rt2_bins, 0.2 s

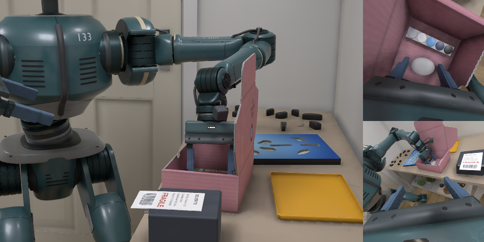R 442 -98 215, -19 90 -40, 97 10 -23, 100. L 438 249 27, 28 -15 -95, -46 -89 0, 72. Base. Camera 1388 -214 411, -90 37 -24, 38 92 0

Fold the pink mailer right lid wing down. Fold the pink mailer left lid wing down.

0 134 127 126 111 122 131 105 128 128 149 128 128 128 88 128 128 128
